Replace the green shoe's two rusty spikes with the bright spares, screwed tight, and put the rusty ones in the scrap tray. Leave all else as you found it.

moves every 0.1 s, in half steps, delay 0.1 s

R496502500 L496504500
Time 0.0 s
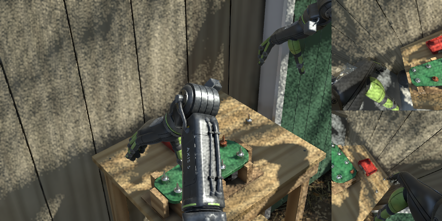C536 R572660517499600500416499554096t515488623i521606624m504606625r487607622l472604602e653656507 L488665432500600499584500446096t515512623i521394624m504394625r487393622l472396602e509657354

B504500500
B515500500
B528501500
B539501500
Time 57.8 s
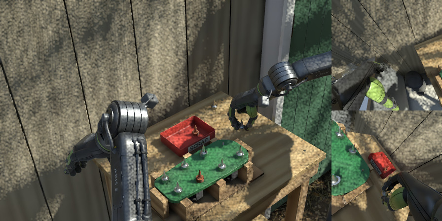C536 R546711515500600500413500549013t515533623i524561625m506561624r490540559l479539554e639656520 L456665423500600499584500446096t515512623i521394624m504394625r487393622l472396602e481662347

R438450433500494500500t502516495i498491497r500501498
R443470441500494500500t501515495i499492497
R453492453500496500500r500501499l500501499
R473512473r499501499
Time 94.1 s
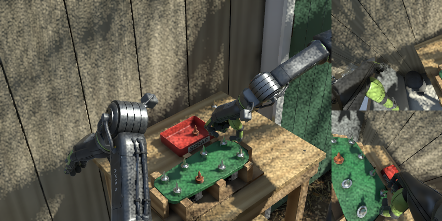C536 R530709497500600500410501544019t517523607i517570607m506543574r490540566l478539560e618644520 L456665423500600499584500446096t515512623i521394624m504394625r487393622l472396602e481662347

R498520500
R498510498
hold
R496502500
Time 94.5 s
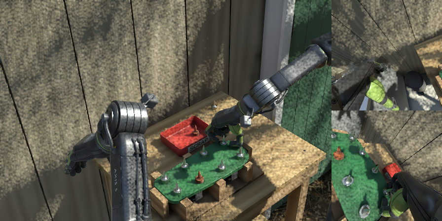C536 R530713497500600500410501544019t517523607i517570607m506543574r490540566l478539560e617646521 L456665423500600499584500446096t515512623i521394624m504394625r487393622l472396602e481662347

hold
Rt501505500i501495501
R496504496
R494506492i501495500
R494504494500502500500t500502500i500495500
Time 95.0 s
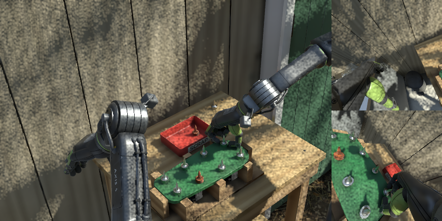C536 R530713496500600500410501544013t517527607i518566608m506543574r490540566l478539560e617646521 L456665423500600499584500446096t515512623i521394624m504394625r487393622l472396602e481662347

Ri500495500
Rt500502500i500495500
R498504498500502500500t500499499i500499499
Rt501509496i502491495m500500498r500500498l501500499
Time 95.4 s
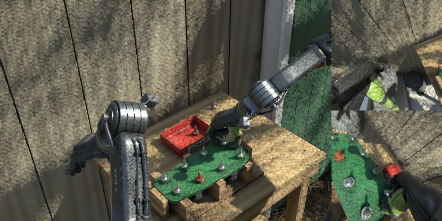C536 R529713496500600500411500545009t517528607i518562608m506543574r490540566l478539560e616646521 L456665423500600499584500446096t515512623i521394624m504394625r487393622l472396602e481662347

R498504498500506500500t502519491i504482489m500500497r500500497l501500497
R498502500502518500500t503525487i505477484m500500497
R498502498502528500500t503523487m500500497r500500497l501500497
R498502500500534500500t505525486i506475483m500500497r500500497l501500498
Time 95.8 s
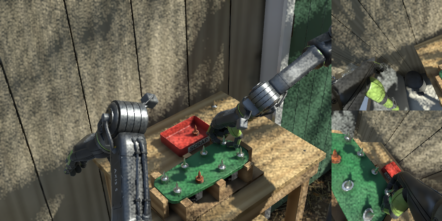C536 R530713496500600500416500554007t516530606i518562608m506543571r490540563l479539557e614646521 L456665423500600499584500446096t515512623i521394624m504394625r487393622l472396602e481662347

R498502500500534498500m500500497l500500498
R498504500500534498500m500500497r500500497l500500498
R498504500500536500500e472486491
R498504500500536500500t506525485m500500497r500501497l500501498
